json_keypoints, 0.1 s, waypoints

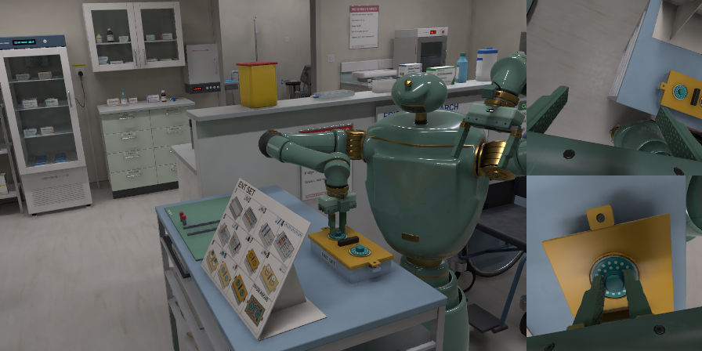R 392 -151 80, 0 0 -100, -88 48 0, 25. L 477 262 388, 41 -17 -90, -38 -93 1, 110. Base. Camera 1574 505 679, -75 -60 -29, -61 79 -5
{"right": {"points": [392.7, -150.6, 200.1, 412.1, -161.3, 80.1, 372.7, -140.0, 80.2]}, "left": {"points": [427.9, 283.0, 495.9, 452.5, 201.9, 388.9, 501.7, 322.3, 388.0]}, "base": [0.0, 0.0, 0.000]}

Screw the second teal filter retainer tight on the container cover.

{"right": {"points": [392.2, -150.7, 200.7, 395.2, -167.7, 80.7, 388.7, -133.5, 80.8]}, "left": {"points": [427.6, 282.9, 496.0, 452.2, 201.8, 389.1, 501.4, 322.1, 388.2]}, "base": [0.1, -0.4, 0.001]}
